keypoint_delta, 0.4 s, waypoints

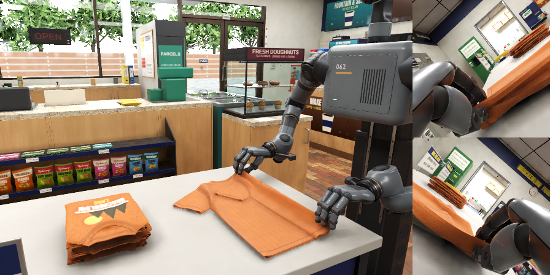R 133 391 1013, -57 77 -29, -69 -64 -34, 0, tips 18 44 121, 25 60 125, 6 60 125, -13 53 121. L 307 393 671, -57 77 -29, 69 64 34, 0, tips 17 -46 120, 25 -61 125, 6 -59 125, -13 -54 121. Base. Camera 1221, 0 24 97, 100 0 0

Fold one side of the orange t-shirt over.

R508503505t503525487i498479491m500488495r500500500 L508503504t504477487i498520492m500510496r500499500
